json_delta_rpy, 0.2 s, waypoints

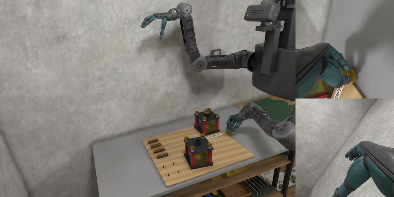R 666 -286 709, 59 -6 -80, 80 -7 59, 96, tips 15 -12 123, 21 106 124, 4 106 125, -13 107 122. L 247 -103 32, 54 -1 -84, 24 96 15, 11, tips 15 -34 124, 23 -59 125, 6 -61 125, -10 -40 62. Base. Camera 1069 879 830, -25 -88 -39, -94 31 -10

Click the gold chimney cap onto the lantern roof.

{"right": {"position": {"x": 0.0, "y": 0.0, "z": 0.1}}, "left": {"position": {"x": 0.0, "y": -0.1, "z": 0.2}, "grip": 0.00, "thumb": {"thumb_x": 0.0, "thumb_y": -11.1, "thumb_z": -3.0}, "index": {"index_x": -1.0, "index_y": 5.9, "index_z": -2.0}, "middle": {"middle_x": 0.0, "middle_y": 7.0, "middle_z": -3.0}, "ring": {"ring_x": 0.0, "ring_y": 0.0, "ring_z": -1.6}}, "base": {"forward": 0.1, "left": 0.0, "turn_left": 0.0}}
